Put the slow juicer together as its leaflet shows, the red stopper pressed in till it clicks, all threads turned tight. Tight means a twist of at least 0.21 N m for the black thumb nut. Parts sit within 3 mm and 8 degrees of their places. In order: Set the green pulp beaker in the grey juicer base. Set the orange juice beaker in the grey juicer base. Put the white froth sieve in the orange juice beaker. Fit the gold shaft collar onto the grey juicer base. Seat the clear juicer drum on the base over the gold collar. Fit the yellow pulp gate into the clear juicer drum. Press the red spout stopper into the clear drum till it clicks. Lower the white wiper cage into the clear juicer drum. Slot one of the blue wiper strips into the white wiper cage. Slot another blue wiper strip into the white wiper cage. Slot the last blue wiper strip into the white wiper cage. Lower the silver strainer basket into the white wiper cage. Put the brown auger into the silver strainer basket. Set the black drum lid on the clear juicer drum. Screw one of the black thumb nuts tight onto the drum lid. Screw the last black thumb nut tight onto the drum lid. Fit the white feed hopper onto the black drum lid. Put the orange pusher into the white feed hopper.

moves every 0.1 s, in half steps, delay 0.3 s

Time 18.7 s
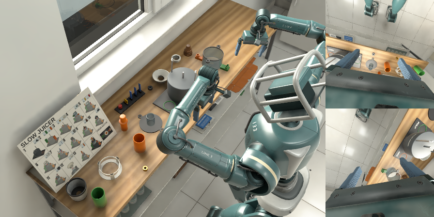C552 R609795563488599498401488494110e687751543 L546791471500600500443500418110e511748407

R506532514481556503500e506550508
R497532510479554500500e496554513
R490532508480552499500e489554518
R482532503481548495500e480548519
R475528501481546493500e474542520
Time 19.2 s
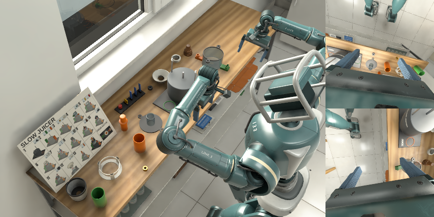C552 R614803569481598490416489552110e691764544 L546791471500600500443500418110e511748407

R469526498484544491500e469538521
R464520496486542490500e465530521 Le501498498
R462516496489540489500e461522522
R456508494491540487500e454516525
R456506494494536486500e454506523
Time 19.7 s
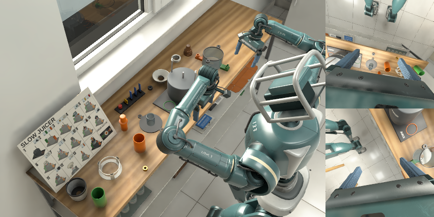C552 R607811570480596482445504584110e685777549 L546791471500600500443500417110e511748407

R460502495496534484500e455498519 Le501500498
R463496498500534485500e455492519
R465492499504532487500e458490516
R469490500506528487500e461486514
R472488503506528487500e464480511 Le500502500
